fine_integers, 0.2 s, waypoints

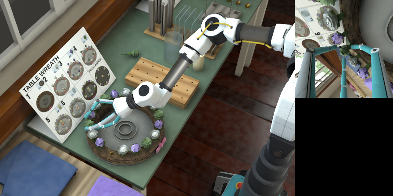R 705 274 873, 65 54 -54, -76 49 -42, 53, tips 0 -32 199, 29 17 200, -29 16 200. Base. Camera -1 936 2229, 33 -52 -78, -85 -53 -1
70506,27405,87250,-12266,17585,1011,5329,0,-3217,19936,2944,1712,19957,-2852,1641,19976,0,0,0

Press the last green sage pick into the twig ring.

70387,27300,87348,-12265,17584,1009,5137,0,-3180,19941,2786,1631,19981,-2818,1642,20000,2,2,0
